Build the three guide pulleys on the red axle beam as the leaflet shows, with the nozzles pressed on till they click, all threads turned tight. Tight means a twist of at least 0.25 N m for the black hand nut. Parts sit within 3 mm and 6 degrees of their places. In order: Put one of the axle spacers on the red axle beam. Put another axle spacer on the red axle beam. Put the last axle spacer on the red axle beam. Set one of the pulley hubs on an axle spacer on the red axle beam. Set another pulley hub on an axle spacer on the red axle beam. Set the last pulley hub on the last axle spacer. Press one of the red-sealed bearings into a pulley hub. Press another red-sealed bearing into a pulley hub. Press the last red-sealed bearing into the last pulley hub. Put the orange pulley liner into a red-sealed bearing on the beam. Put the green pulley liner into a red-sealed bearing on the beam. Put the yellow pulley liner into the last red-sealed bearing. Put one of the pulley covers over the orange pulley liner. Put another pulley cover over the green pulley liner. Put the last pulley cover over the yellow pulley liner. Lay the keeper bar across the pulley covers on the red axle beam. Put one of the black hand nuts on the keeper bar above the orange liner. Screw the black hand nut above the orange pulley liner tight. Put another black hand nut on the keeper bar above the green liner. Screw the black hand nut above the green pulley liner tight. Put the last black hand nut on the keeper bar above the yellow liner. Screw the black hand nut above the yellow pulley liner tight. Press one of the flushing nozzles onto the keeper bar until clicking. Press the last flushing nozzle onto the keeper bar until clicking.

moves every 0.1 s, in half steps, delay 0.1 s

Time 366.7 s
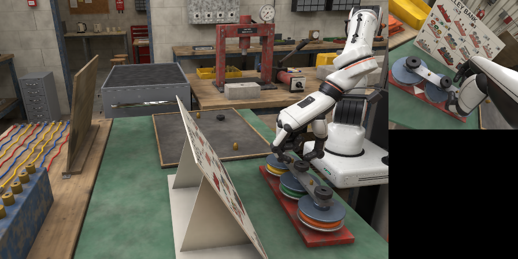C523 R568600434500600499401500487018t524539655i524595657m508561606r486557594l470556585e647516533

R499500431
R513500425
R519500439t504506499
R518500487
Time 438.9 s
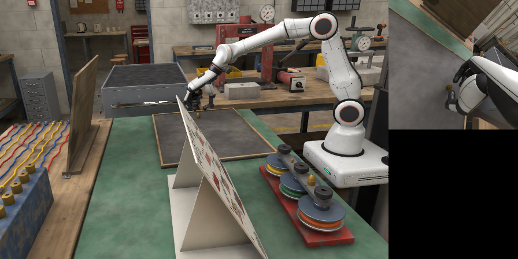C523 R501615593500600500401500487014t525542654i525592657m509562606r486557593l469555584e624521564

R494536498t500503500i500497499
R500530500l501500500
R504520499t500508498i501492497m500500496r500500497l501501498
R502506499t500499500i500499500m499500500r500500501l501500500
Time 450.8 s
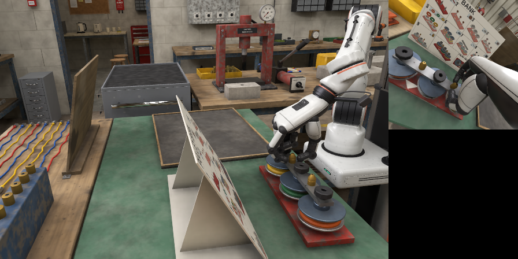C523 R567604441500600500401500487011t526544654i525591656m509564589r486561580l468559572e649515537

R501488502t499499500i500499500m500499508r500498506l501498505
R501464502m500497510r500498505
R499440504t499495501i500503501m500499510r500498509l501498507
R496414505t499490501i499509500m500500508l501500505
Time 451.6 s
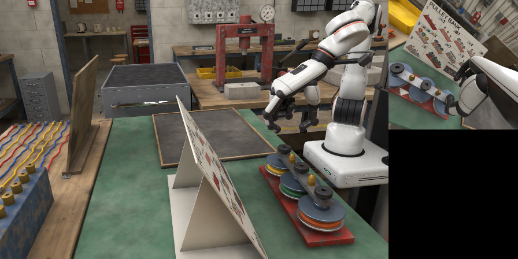C523 R563579446499600500401499487033t521529661i522604663m509562605r486558593l469557582e651515542

R448428566r500500501l501499501
R450444565l501499501
R457464556t502499500
R471490537
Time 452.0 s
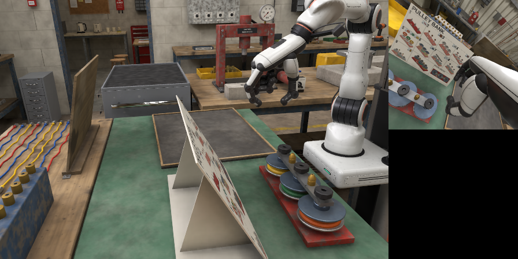C523 R553565459500600499401500487034t520528662i522605663m509562605r486557594l470555584e653514546

R486506519
hold
hold
hold
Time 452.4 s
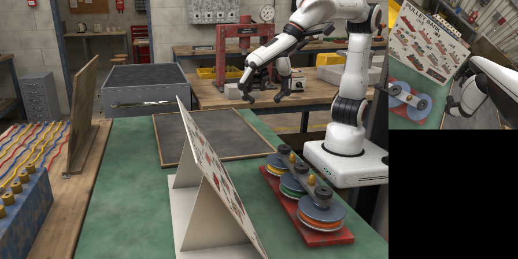C523 R550566463500600500401500487035t522528662i522605663m509562605r486557594l470555584e653514547

hold
hold
hold
hold
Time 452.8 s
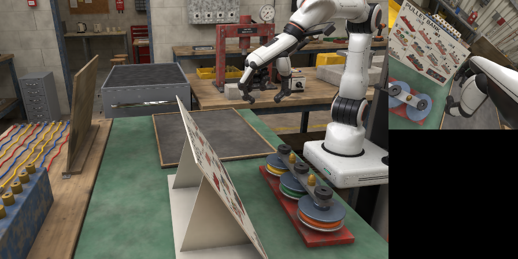C523 R550566463499600500401499487035t522528662i522605663m509562605r486557594l470555584e653514547

hold
hold
hold
hold
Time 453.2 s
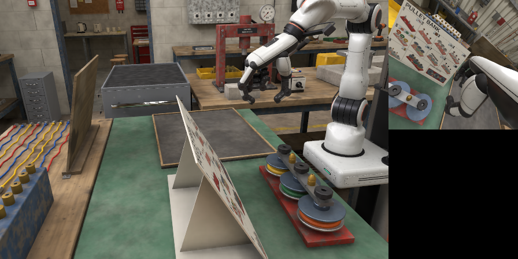C523 R550566463499600500401499487035t522528662i522605663m509562605r486557594l470555584e653514547

done
